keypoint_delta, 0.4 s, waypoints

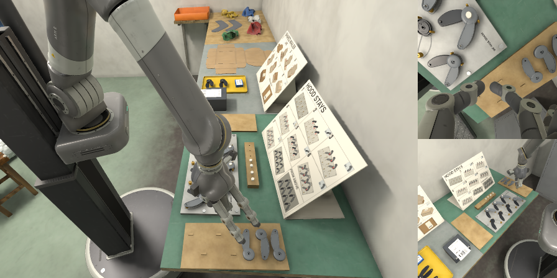R -18 582 337, 2 100 -2, 71 -3 -70, 8, tips 0 -17 176, 30 124 157, 0 14 178, -30 122 159. Base. Camera 1485, -4 68 73, 100 6 0

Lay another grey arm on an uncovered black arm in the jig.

R565501444488500493510501512t500500500i500501500m500500500r500503497 B500500500
